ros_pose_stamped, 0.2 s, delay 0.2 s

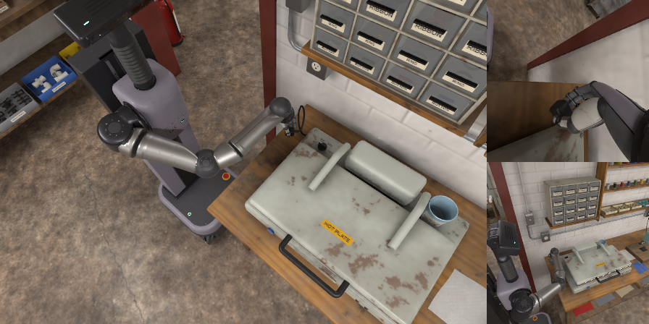R 373 300 75, 36 -7 -93, -56 78 -28, 25, tips 14 21 104, 18 59 105, 3 58 105, -11 56 102. Camera 738 -230 1049, -37 29 -88, 74 67 -9
pose: {position: {x: 0.3732, y: 0.3003, z: 0.0755}, orientation: {x: -0.321, y: 0.928, z: -0.093, w: 0.164}}
gripper: {position: 0.0247}
thumb: {thumb_x: 0.0138, thumb_y: 0.0209, thumb_z: 0.1041}
index: {index_x: 0.0178, index_y: 0.0586, index_z: 0.1048}
middle: {middle_x: 0.0033, middle_y: 0.0577, middle_z: 0.1051}
ring: {ring_x: -0.0107, ring_y: 0.0557, ring_z: 0.1021}

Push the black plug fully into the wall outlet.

pose: {position: {x: 0.3691, y: 0.3062, z: 0.1041}, orientation: {x: -0.573, y: 0.772, z: -0.061, w: 0.266}}
gripper: {position: 0.0099}
thumb: {thumb_x: 0.0153, thumb_y: 0.0493, thumb_z: 0.0933}
index: {index_x: 0.0172, index_y: 0.0423, index_z: 0.0998}
middle: {middle_x: 0.0041, middle_y: 0.0485, middle_z: 0.1020}
ring: {ring_x: -0.0103, ring_y: 0.0507, ring_z: 0.1006}
